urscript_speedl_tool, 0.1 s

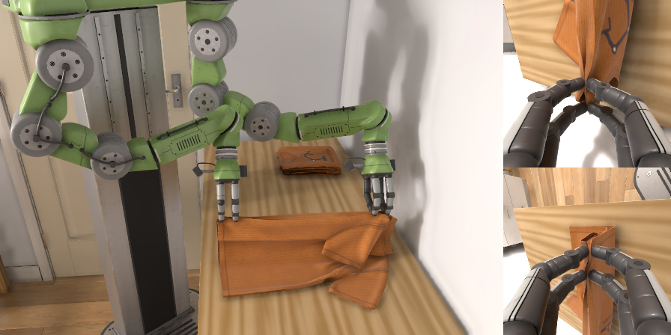R -62 630 922, 3 85 -52, -7 52 85, 1, tips 18 -4 146, 18 12 146, -18 8 146, -18 -8 147. L 344 629 952, 4 86 -52, -6 52 85, 0, tips 18 6 147, 18 -10 147, -18 -6 147, -18 8 147. Base. Camera 1554, 0 46 89, 100 0 0

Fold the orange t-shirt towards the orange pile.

speedl(in_tool([-0.001, 0.108, 0.039, -0.17, -0.09, 0.00]), a=5) # right
rq_move(255) # right
set_thumb([0.000, 0.000, 0.000]) # right
set_index([0.000, 0.000, 0.000]) # right
set_middle([0.000, 0.000, 0.000]) # right
set_ring([0.000, 0.000, 0.000]) # right
speedl(in_tool([0.004, 0.102, 0.036, -0.12, -0.04, -0.06]), a=5) # left
rq_move(255) # left
set_thumb([0.000, 0.000, 0.000]) # left
set_index([0.000, 0.000, 0.000]) # left
set_middle([0.000, 0.000, 0.000]) # left
set_ring([0.000, 0.000, 0.000]) # left
set_base([0.000, 0.000, 0.00])
